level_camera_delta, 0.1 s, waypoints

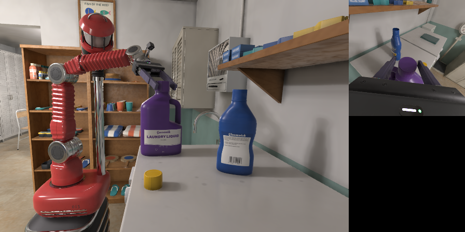R -36 -10 734, 54 50 -68, -78 0 -63, 78. Camera 1360, 0 14 99, 100 -3 0

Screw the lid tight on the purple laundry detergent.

R504501499502480502500
